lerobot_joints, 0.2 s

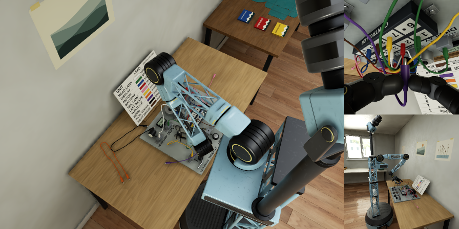R joints 22 81 3 145 28 -90 -64, 363 -228 148, 41 -63 -66, 85 53 3, 5, tips 0 -10 157, 30 94 176, 0 18 161, -30 95 177. Torso joints 825. Base. Camera 167 583 1657, 19 -49 -85, -93 -38 0
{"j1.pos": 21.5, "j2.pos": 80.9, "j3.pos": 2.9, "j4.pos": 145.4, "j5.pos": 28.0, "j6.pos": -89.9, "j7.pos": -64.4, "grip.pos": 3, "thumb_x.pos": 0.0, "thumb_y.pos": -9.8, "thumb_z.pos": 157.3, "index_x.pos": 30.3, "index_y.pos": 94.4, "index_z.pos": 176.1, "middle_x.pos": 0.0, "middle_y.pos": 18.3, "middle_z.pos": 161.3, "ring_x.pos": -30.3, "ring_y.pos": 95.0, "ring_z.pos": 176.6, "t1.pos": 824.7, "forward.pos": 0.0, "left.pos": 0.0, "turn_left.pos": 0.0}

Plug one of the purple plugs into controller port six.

{"j1.pos": 17.8, "j2.pos": 87.2, "j3.pos": -3.6, "j4.pos": 143.8, "j5.pos": 20.1, "j6.pos": -95.6, "j7.pos": -62.8, "grip.pos": 0, "thumb_x.pos": 0.0, "thumb_y.pos": 5.2, "thumb_z.pos": 147.3, "index_x.pos": 30.3, "index_y.pos": 94.5, "index_z.pos": 176.0, "middle_x.pos": 0.0, "middle_y.pos": -7.7, "middle_z.pos": 144.3, "ring_x.pos": -30.3, "ring_y.pos": 94.9, "ring_z.pos": 176.7, "t1.pos": 826.0, "forward.pos": -0.1, "left.pos": 0.0, "turn_left.pos": 0.0}
